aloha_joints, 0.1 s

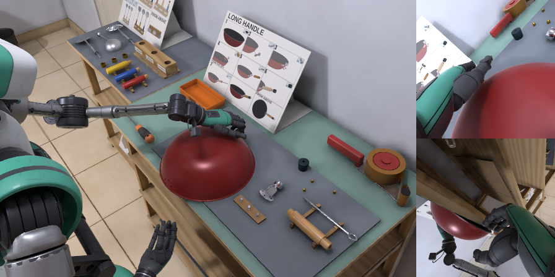R joints -13 45 -47 97 36 44 164, 327 -120 -3, 62 45 64, 52 38 -77, 50, tips 15 14 124, 21 79 126, 4 79 125, -12 80 122, -28 82 109. L joints 52 15 -53 78 19 -54 33, 639 -1 60, 19 -7 -98, -93 31 -20, 0, tips 65 -95 80, 23 -84 105, 4 -85 111, -13 -79 106, -32 -68 91. Torso joints 242. Base. Camera 93 -771 952, 38 62 -68, 81 -58 -8
[0.916, 0.269, -0.928, 1.362, 0.338, -0.951, 0.570, 0.00, 0.065, -0.095, 0.080, 0.023, -0.084, 0.105, 0.004, -0.085, 0.111, -0.013, -0.079, 0.106, -0.032, -0.068, 0.091, -0.227, 0.780, -0.818, 1.685, 0.628, 0.776, 2.861, 0.52, 0.015, 0.014, 0.124, 0.021, 0.079, 0.126, 0.004, 0.079, 0.125, -0.012, 0.080, 0.122, -0.028, 0.082, 0.109, 0.242, 0.000, 0.000, 0.000]

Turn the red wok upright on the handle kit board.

[0.845, 0.331, -0.929, 1.517, 0.308, -1.019, 0.612, 0.00, 0.065, -0.095, 0.080, 0.024, -0.077, 0.104, 0.004, -0.085, 0.111, -0.013, -0.078, 0.106, -0.032, -0.068, 0.091, -0.236, 0.777, -0.819, 1.688, 0.628, 0.781, 2.852, 0.53, 0.015, 0.014, 0.124, 0.021, 0.079, 0.126, 0.004, 0.079, 0.125, -0.012, 0.080, 0.122, -0.028, 0.082, 0.109, 0.242, 0.000, 0.000, 0.000]
